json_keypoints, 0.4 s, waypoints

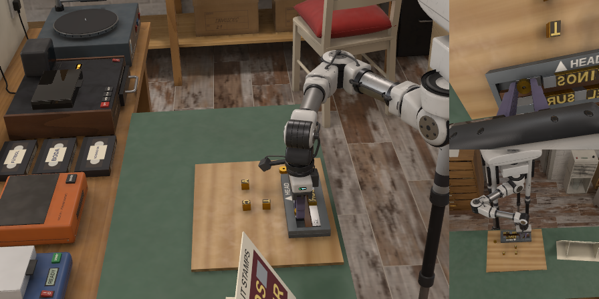R 591 -45 47, 0 0 -100, -22 -98 0, 24. Base. Camera 1080 1266 1150, -19 -81 -55, -96 26 -5
{"arm": {"points": [591.1, -45.7, 167.1, 595.6, -24.0, 47.1, 585.9, -66.9, 47.1]}, "base": [0.0, 0.0, 0.000]}

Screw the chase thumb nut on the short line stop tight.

{"arm": {"points": [590.9, -45.8, 167.2, 606.5, -40.0, 47.1, 574.9, -51.1, 47.2]}, "base": [0.0, 0.1, 0.000]}
